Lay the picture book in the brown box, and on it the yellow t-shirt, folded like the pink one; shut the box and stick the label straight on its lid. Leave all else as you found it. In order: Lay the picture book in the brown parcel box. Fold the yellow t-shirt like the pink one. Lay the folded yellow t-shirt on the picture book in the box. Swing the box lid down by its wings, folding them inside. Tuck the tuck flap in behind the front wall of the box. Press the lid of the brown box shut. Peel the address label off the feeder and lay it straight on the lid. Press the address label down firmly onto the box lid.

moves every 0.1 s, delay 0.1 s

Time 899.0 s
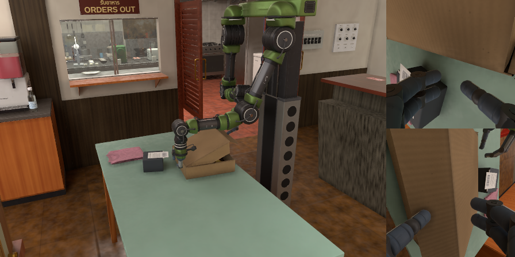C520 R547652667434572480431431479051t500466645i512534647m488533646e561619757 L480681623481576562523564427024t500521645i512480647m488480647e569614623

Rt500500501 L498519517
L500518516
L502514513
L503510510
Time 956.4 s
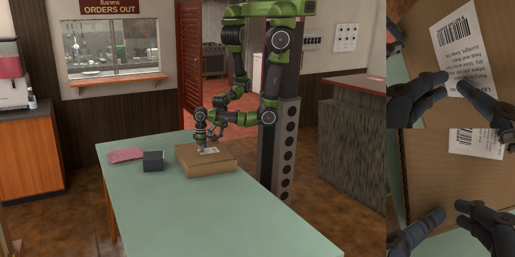C520 R531677692455587480421450464011t500485645i512513646m488514647e585612771 L516677659509580559487560421010t500516647i512489647m488489647e599621632

L515502502t500505502
L515501503t500504501
L515501503t500503501
L515501503
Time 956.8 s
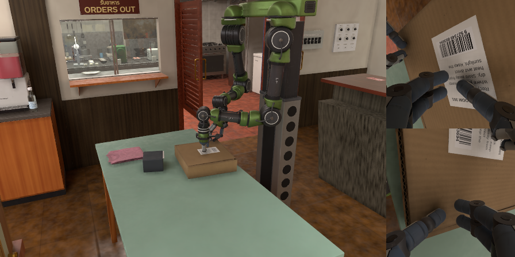C520 R531677692455587480421450464011t500485645i512513646m488514647e585612771 L521676660509580559487560421010t500516647i512489647m488489647e603622632

L515500502t500502501
Rt500490504 L514500503t500501500
L514500503t500499500
L514500503
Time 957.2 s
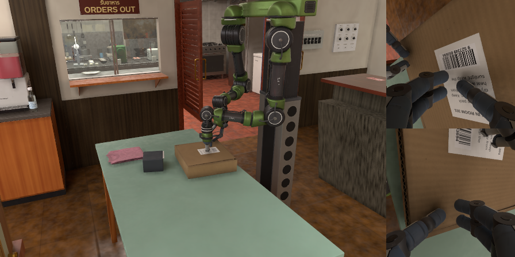C520 R531677692455587480421450464011t500485645i512513646m488514647e585612771 L525676661509580559487560421010t500516647i512489647m488489647e607622632

L514501503t500498499
L514502504t500497499
L513502505t500497499
Rt500489503 L513502505
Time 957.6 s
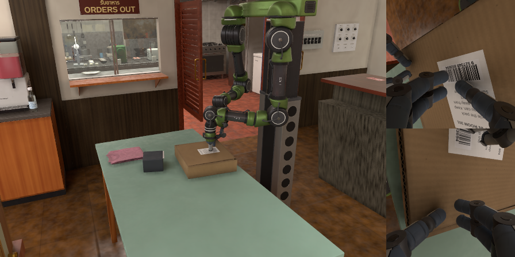C520 R531677692455587480421450464011t500485646i512513646m488514647e585612771 L529677663509580559487560421007t500514646i512489647m488489647e612621631

L512502505
L511502504
L510503504
L508503504
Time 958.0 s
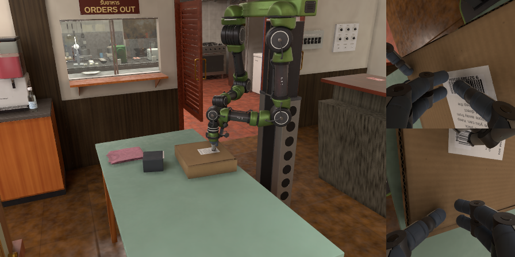C520 R531677692455587480421450464011t500485646i512513646m488514647e585612771 L533677664509580559487560421005t500511645i512489647m488489647e615621630

L506503503
L505503502
L503502501t500503501
hold
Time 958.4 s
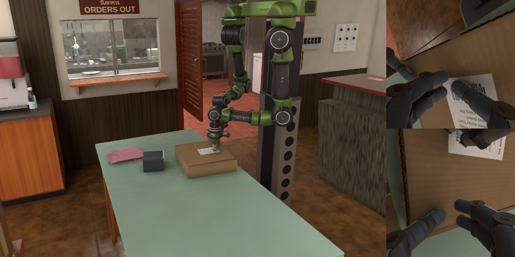C520 R531677692454587480421450464011t500485646i512513646m488514647e585612771 L535678665509580559487560421003t500509644i512489647m488489647e616621630

Lt500504502
Lt500505502
hold
Rt500488503 L501502500t500506502
L501503498
L502504496
L502505494t500507502
L503505492
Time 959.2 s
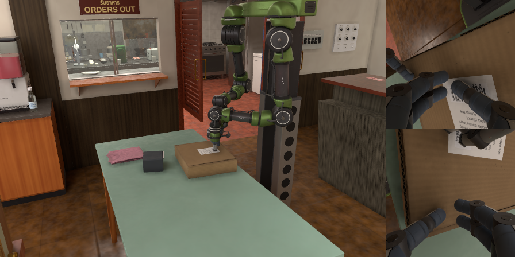C520 R531677692454587480421450464012t500485646i512513646m488514647e585612771 L535678664509580560487560421002t500509644i512489647m488489647e617621630

L503505491t500509503
L503506490t500511504
L503506489
L502507489t500514505
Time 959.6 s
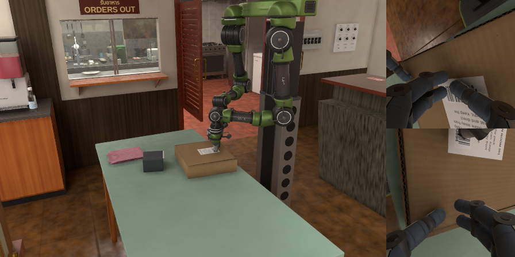C520 R531677692454587480421450464011t500485646i512513646m488514647e585612771 L535679662509580560487561422000t500506643i512489647m488489647e618621630

L499508490t500516506
L495508492t500518506
L492508494t500520507
R500503500500500500500 L489507495t500523507
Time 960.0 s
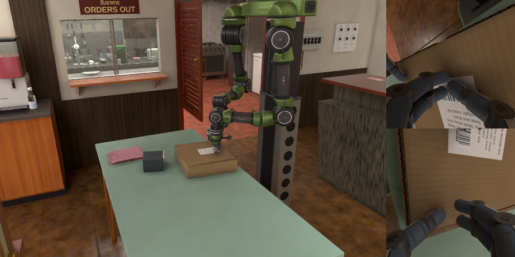C520 R531677692454587480421450464011t500485646i512513646m488514647e585612770 L535679660509580560487561422000t500503642i512489647m488489647e617621631

L487507496t500525508
L486507496t500527508
L486507496t500529508
L486507496t500531508
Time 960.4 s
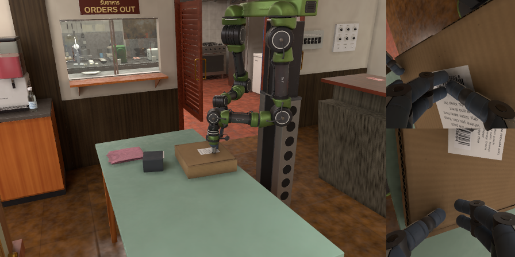C520 R531677692454586480421450465012t500485646i512513646m488514647e585612771 L531679659510580560487561422000t500503642i512489647m488489647e613621631

L486507496t500533508
L486508495t500534508
L486508495t500535508
L486508495t500537508
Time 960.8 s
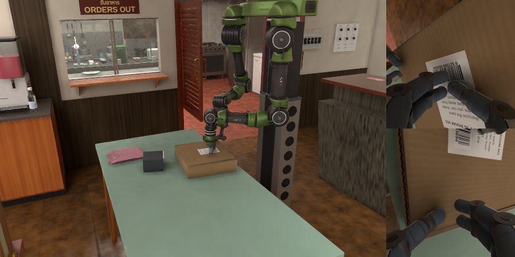C520 R531677692454586480421449465012t500485646i512513646m488514647e585612771 L527679657510580560487561422000t500505643i512489647m488489647e609622632

L485508495t500538508
L485508495t500539508
L486509495
L486509495
